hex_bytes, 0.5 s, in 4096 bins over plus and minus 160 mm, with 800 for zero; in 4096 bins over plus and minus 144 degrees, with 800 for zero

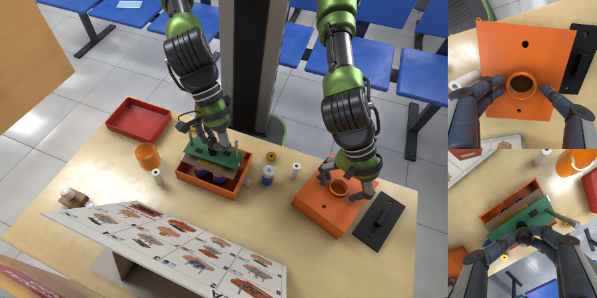R -38 550 404, -5 100 5, -63 -7 77, 17, tips 0 -16 143, 12 18 146, -12 18 146. L 276 618 309, -1 100 0, 73 1 -69, 59, tips 0 39 146, 12 -37 147, -12 -38 147. Base. Camera 693, -1 82 57, 100 2 0

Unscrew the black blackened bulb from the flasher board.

7EA8077FA801835490FAF8007F380680081280780081981380080080080080080088E8007FF7F18008008008008007F1800800800
